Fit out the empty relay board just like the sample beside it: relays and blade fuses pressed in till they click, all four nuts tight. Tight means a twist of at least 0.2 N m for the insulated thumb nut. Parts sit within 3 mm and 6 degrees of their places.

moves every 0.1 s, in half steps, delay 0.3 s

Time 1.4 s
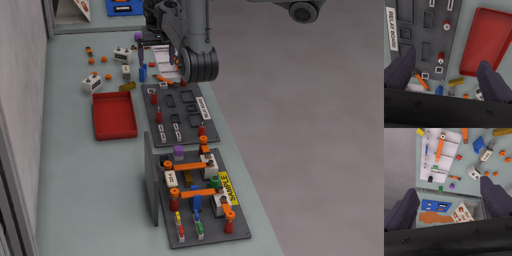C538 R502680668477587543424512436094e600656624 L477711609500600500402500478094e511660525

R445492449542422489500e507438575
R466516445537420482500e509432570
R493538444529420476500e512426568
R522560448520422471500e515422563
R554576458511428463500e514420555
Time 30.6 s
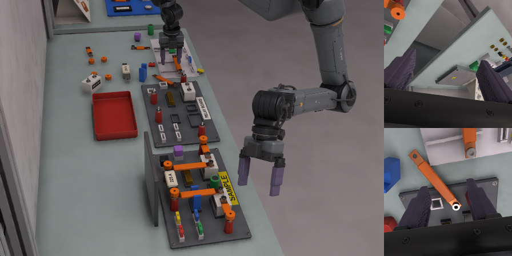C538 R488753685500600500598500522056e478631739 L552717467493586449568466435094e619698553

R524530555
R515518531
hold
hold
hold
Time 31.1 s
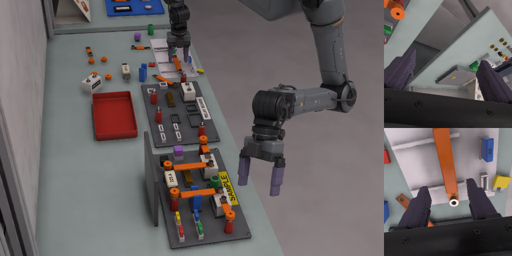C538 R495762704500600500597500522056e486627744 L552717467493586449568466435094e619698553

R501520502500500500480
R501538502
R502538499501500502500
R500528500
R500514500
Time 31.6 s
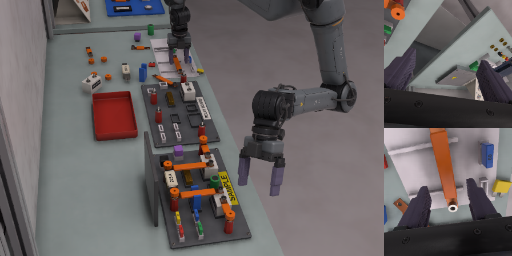C538 R495765704500600500597500522056e485628744 L552717467493586449568466435094e619698553

hold
R500500500
hold
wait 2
R500500500500500500464
hold
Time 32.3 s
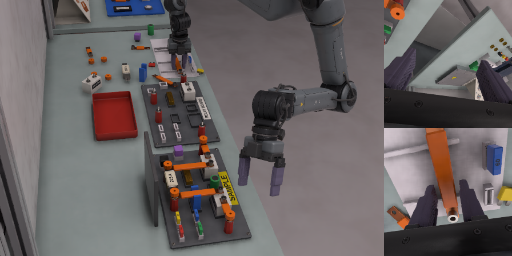C538 R495770704499600500597501522036e481634741 L552717467493586449568466435094e619698553

hold
hold
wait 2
R500482500500498500500
R499452498500494500500
R495432489500482500500
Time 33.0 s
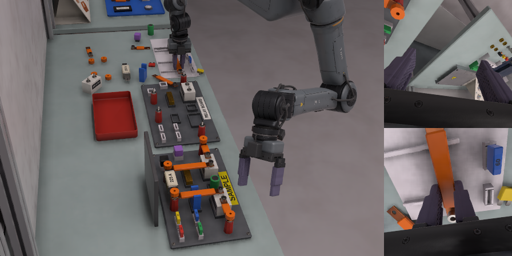C538 R495770704499600500598501522022e481634741 L552717467493586449568466435094e619698553

R490428470500466500500
R485436448500452500500
R481452426499442498500
R482468412502438499500
R483478405502438499500
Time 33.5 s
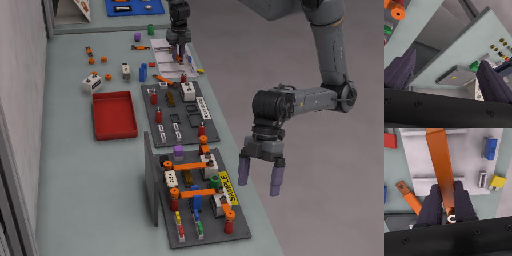C538 R494755699499600500591501541022e488625746 L552717467493586449568466435094e619698553

R490486402500438500500
R497492402500438500500
R505496401502438499500
R511500400502438499500
R517504404500438500500
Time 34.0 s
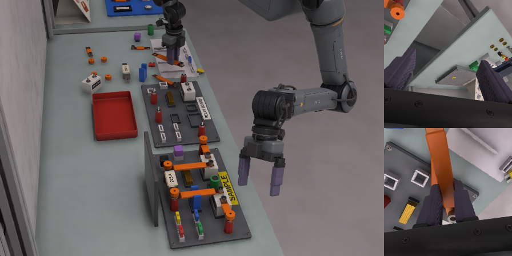C538 R490748672499600500548501588022e473635734 L552717467494586449568466435094e619698553

R524506406499438498500e445548386
R524510417500446500500
R520510433500458500500
R516508459500470500500
R509504479500484500500
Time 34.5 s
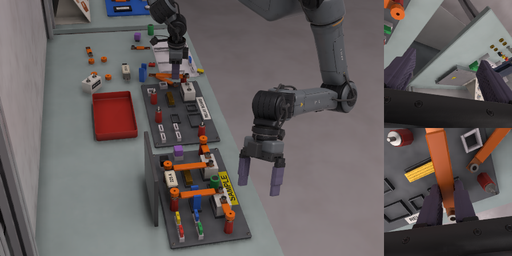C538 R494749648500600500496500600022e459648710 L552717467494586449568466435094e619698553

hold
hold
R500500500500500500500
hold
hold
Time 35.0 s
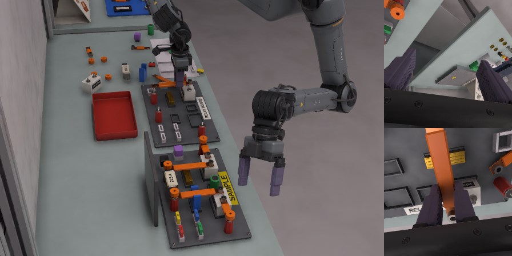C538 R497751640500600500478500597022e456653696 L552717467493586449568466435094e619698553

R498512501
R498524501
R500526500
R498524501
R498522501
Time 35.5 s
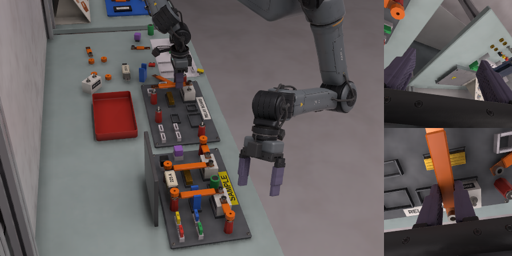C538 R497753640500600500478500597022e456654696 L552717467493586449568466435094e619698553

R500520500
R500512500
hold
hold
R500506500500500500512
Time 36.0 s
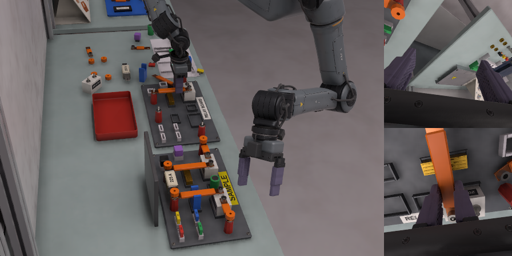C538 R496758640500600500478500597022e457656697 L552717467493586449568466435094e619698553

R500502500
R500500500
hold
hold
hold
hold
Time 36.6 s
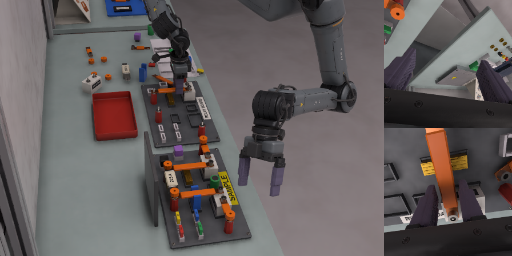C538 R496758640500600500478500597034e457656697 L552717467493586449568466435094e619698553

hold
R501478502500500500509
R499458507
R490462528
R484478552
R480490577e524454590
R477498592500502500500e539448607
R480506599e553448610
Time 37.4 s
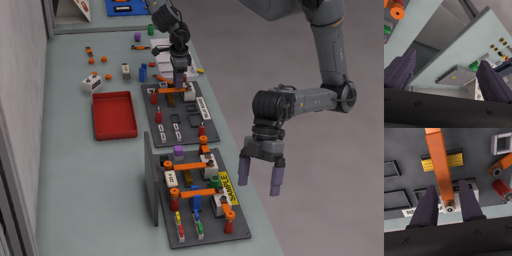C538 R496751643500600500478500597034e457652701 L552717467493586449568466435094e619698553

R487510600
R493510600
R502512601500502500500
R513514601
R522516597
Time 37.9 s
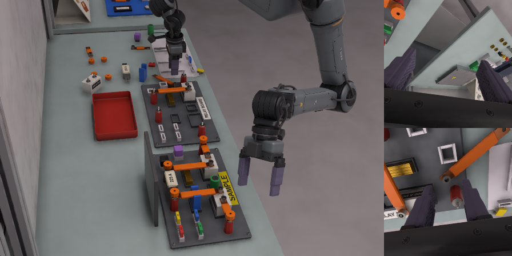C538 R490751670500600500478500598043e472636732 L552717467493586449568466435094e619698553

R532516595
R540516592
R544518588
R547520584500502500500
R545518574
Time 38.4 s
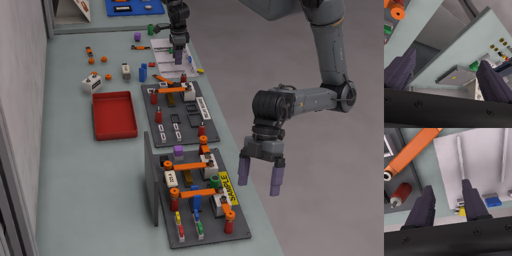C538 R495755695500600500479500598043e485627744 L552717467493586449568466435094e619698553

R539514558
R522508532
hold
hold
hold
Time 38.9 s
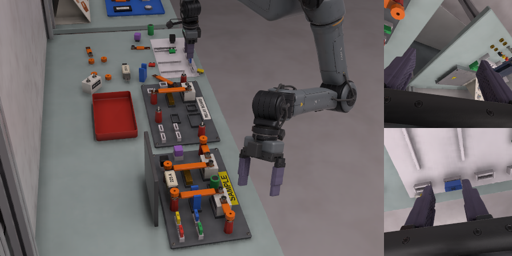C538 R507760716500600500480500598043e491622748 L552717467493586449568466435094e619698553

R499520498500498500500
R499540498500494500500
R499540498
R500528500
R500514500
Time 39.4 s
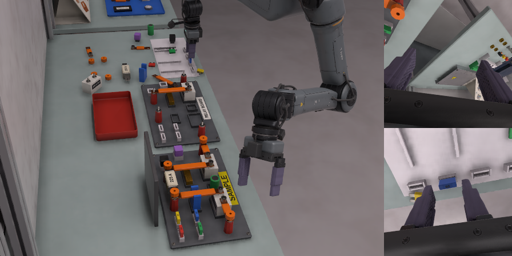C538 R508762717500600500480500598043e490623747 L552717467493586449568466435094e619698553

hold
R500500500
hold
hold
hold
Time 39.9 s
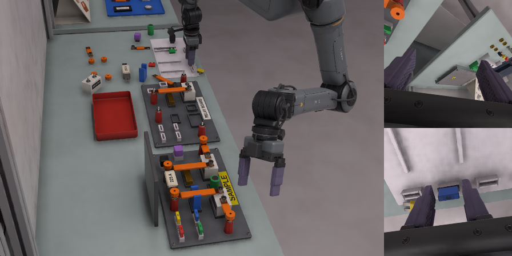C538 R507768717500600500478500597043e486630744 L552717467493586449568466435094e619698553

R500500500500500500460
R500500500500500500460
R500500500500500500460
hold
R500500500500500500471
hold
R500486500
R499458498
R491442489
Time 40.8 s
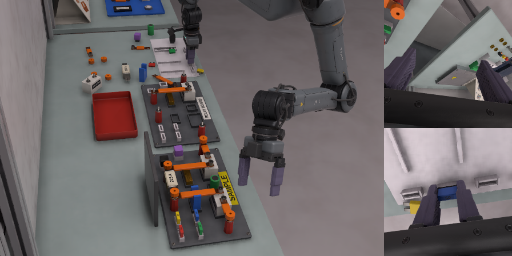C538 R507768717500600500478500597028e486630744 L552717467493586449568466435094e619698553

R476446469
R463456446
R454466430
R449474422
R446478416
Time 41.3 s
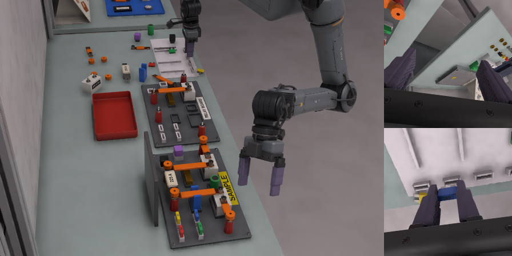C538 R505758714500600500478500597028e492621748 L552717467493586449568466435094e619698553

R449482413
R451484412
R455486410
R460488408
R466490406
